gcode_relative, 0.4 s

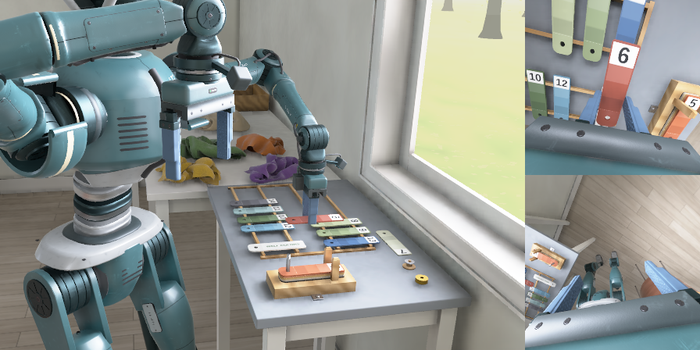R 376 -179 412, 0 0 -100, 0 -100 0, 110. L 276 402 93, 0 1 -100, 70 -72 0, 39. Base. Camera 869 -810 668, -49 81 -33, 85 53 3

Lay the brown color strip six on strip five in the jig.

T2 G91 G1 X40.8 Y-84.5 Z13.6 A0.0 B0.0 C0.0 S33.0
